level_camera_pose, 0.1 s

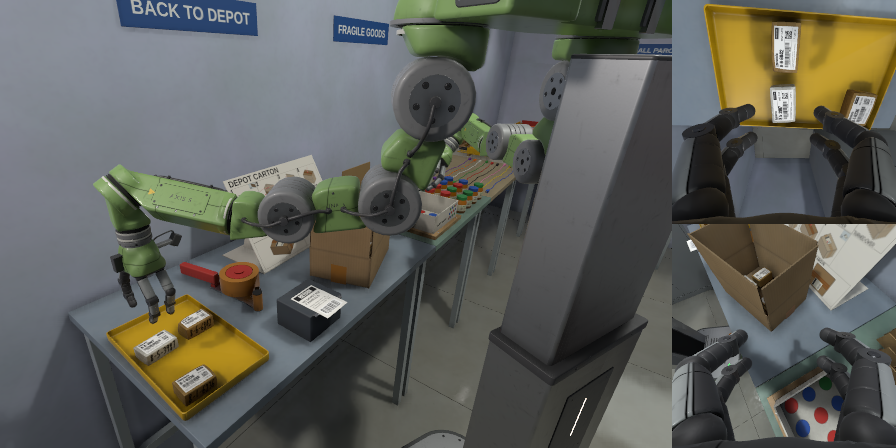R 295 389 1241, -65 70 -29, -41 0 91, 80, tips 19 -48 147, 18 48 147, -18 48 147, -18 -48 146. L -374 487 640, 2 100 0, 79 -1 -61, 65, tips 18 41 146, 18 -40 147, -18 -40 147, -18 41 147. Base. Camera 614, 1 41 91, 100 -3 0
R574597560435570471459500591080t500500500i500500500m500500500r500500500 L407622410502600500579499439065t500500500i500500500m500500500r500500500 B500500500

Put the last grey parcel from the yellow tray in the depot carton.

Rt499500500r500500501 L405632408500600500580500440065
